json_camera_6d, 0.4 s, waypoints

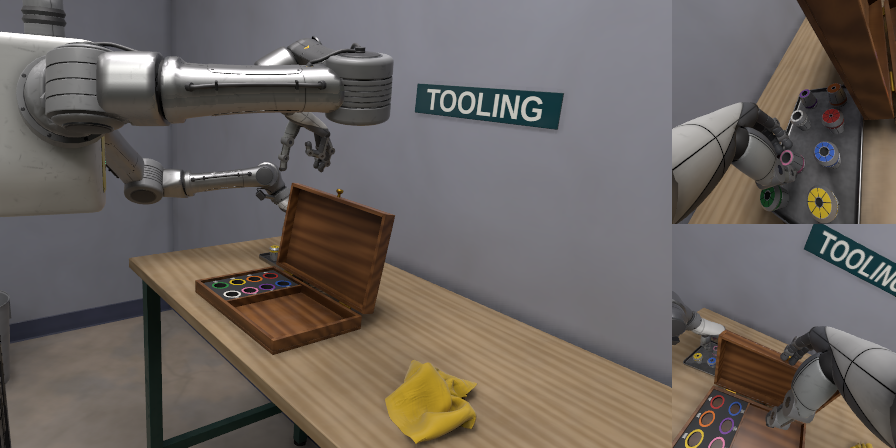R -80 -138 1242, -20 89 40, 83 -6 55, 81, tips 11 3 134, 26 99 136, 6 100 135, -10 44 71. L -112 68 1609, -7 96 26, -99 -11 12, 26, tips 15 -29 134, 26 -72 135, 7 -72 135, -11 -44 71. Base. Camera 534, 7 -96 -26
{"right": {"position": [-0.080, -0.138, 1.242], "rotation": [-0.519, -0.446, 0.729, 0.830, -0.058, 0.555], "gripper": 0.081, "thumb": [0.011, 0.003, 0.134], "index": [0.026, 0.099, 0.136], "middle": [0.006, 0.100, 0.135], "ring": [-0.010, 0.044, 0.071]}, "left": {"position": [-0.112, 0.068, 1.609], "rotation": [-0.148, 0.246, -0.958, -0.986, -0.108, 0.125], "gripper": 0.026, "thumb": [0.015, -0.029, 0.134], "index": [0.026, -0.072, 0.135], "middle": [0.007, -0.072, 0.135], "ring": [-0.011, -0.044, 0.071]}, "base": [0.000, 0.000, 0.000]}

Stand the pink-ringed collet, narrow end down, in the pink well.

{"right": {"position": [-0.115, -0.175, 1.302], "rotation": [-0.502, -0.685, 0.528, 0.761, -0.060, 0.646], "gripper": 0.063, "thumb": [0.011, 0.009, 0.134], "index": [0.026, 0.090, 0.135], "middle": [0.007, 0.090, 0.135], "ring": [-0.010, 0.044, 0.071]}, "left": {"position": [-0.112, 0.073, 1.611], "rotation": [-0.148, 0.247, -0.958, -0.986, -0.106, 0.125], "gripper": 0.004, "thumb": [0.017, -0.056, 0.125], "index": [0.024, -0.059, 0.131], "middle": [0.006, -0.060, 0.130], "ring": [-0.011, -0.044, 0.069]}, "base": [0.000, 0.000, 0.000]}
